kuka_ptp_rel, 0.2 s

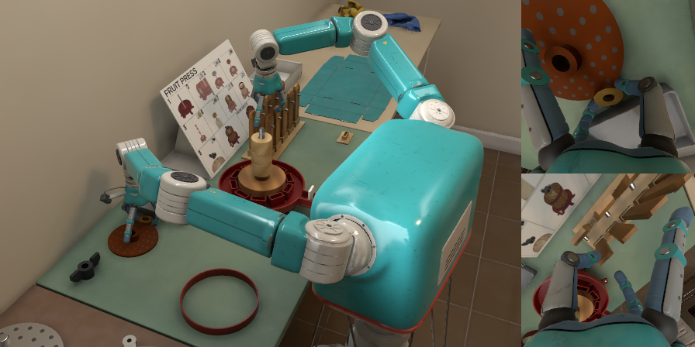R joints 115 56 -96 87 107 -92 -141, 525 -249 968, 4 -21 -98, -98 -19 0, 32, tips 0 -22 123, 92 0 112, 0 23 123, -96 0 108. L joints 95 31 -96 44 -70 78 49, 632 198 794, 0 0 -100, 94 33 0, 37, tips 0 21 121, 98 0 107, 0 -29 125, -102 0 103. Torso joints 316. Base. Camera -257 950 1760, 45 -67 -59, -83 -56 0

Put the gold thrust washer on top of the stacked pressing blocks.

R: GRIP(31.9)
L: GRIP(21.4)
L: SET_thumb({thumb_x 0.0, thumb_y -2.8, thumb_z 1.0})
